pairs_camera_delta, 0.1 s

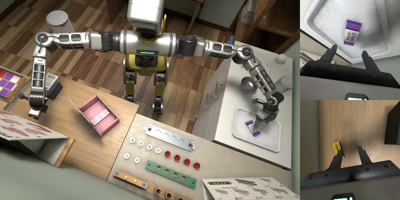R -642 78 981, -47 42 78, 9 -85 51, 47. L 680 146 1041, 9 73 67, 93 -31 21, 78. Base. Camera 1057, 6 -42 -91

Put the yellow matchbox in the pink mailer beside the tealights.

R: position x=-5 y=+35 z=+7 rotation rx=+2.4 ry=-2.5 rz=-3.8 | L: position x=-1 y=+1 z=+1 rotation rx=+0.1 ry=+0.2 rz=+0.2 | base forward=+0 left=+0 turn_left=+0.0
